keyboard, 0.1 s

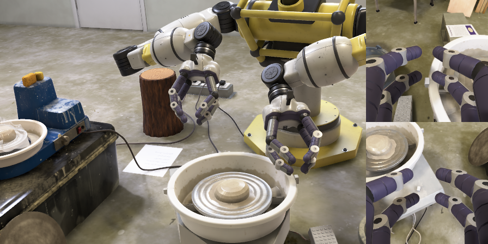R -31 710 1520, -26 64 -72, -95 -2 32, 44, tips 29 -40 235, 29 30 235, -29 30 235, -29 -30 235. L 285 747 1210, 3 46 -89, -100 1 -3, 20, tips 30 23 234, 29 -23 235, -29 -23 235, -29 23 235. Camera 1189, -4 44 90, 100 8 0

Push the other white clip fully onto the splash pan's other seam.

R> d5 f16 s10 k1 e1 x14 thumb 0 4 0 index 0 -4 0 middle 0 -4 0 ring 0 4 0 L> x1
